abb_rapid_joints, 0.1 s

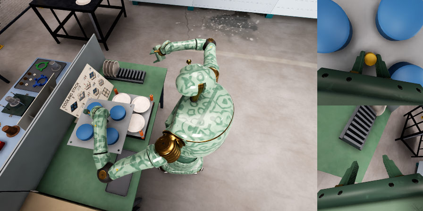R joints 86 74 -82 112 77 -69 -2, 555 -376 243, 65 0 -76, 71 -39 59, 63. L joints 71 52 -56 110 102 -116 87, 528 275 237, 35 0 -94, 0 -100 0, 27. Torso joints 339. Base. Camera 3 393 1127, 27 -40 -87, -85 -53 -2
T_ROB_R: MoveAbsJ [86.1,73.8,-81.9,112.5,77.4,-69.0,-1.7], vmax, fine, tool0;
T_ROB_R: g_MoveTo 62.8;
T_ROB_L: MoveAbsJ [71.1,52.0,-55.6,110.0,102.0,-116.1,87.4], vmax, fine, tool0;
T_ROB_L: g_MoveTo 27.3;
Set_torso [338.9];
Set_base [0.0,0.0,0.0];

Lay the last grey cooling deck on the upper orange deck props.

T_ROB_R: MoveAbsJ [86.0,73.9,-81.9,112.6,77.4,-68.8,-1.7], vmax, fine, tool0;
T_ROB_L: MoveAbsJ [73.0,47.3,-59.0,111.6,102.1,-117.9,93.5], vmax, fine, tool0;
T_ROB_L: g_MoveTo 0.0;
